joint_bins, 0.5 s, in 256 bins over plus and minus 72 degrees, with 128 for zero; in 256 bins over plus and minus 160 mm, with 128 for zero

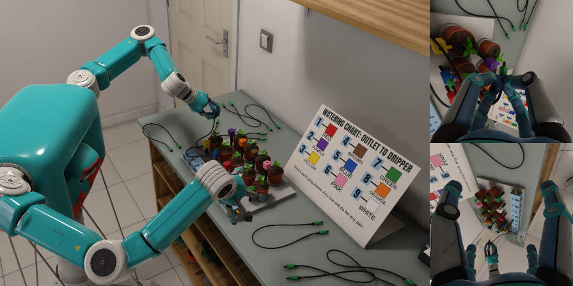R joints 69 38 -27 75 83 -86 -127, 604 -139 248, 25 60 -76, -96 24 -12, 126, tips 0 -73 123, 72 0 123, 0 72 123, -72 0 123. L joints 89 81 -85 127 52 -80 -20, 505 353 199, 64 29 -71, -7 94 33, 0, tips 0 6 119, 5 0 118, 0 -8 121, -10 0 121. Torso joints 419. Base. Camera 604 -938 1003, -6 81 -59, 100 8 0

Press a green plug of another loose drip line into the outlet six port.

128 128 128 128 128 128 128 255 128 128 128 128 128 128 128 128 128 128 128 128 118 79 140 113 117 97 221 0 128 128 128 128 128 128 128 128 128 128 128 128 128 128 128 128
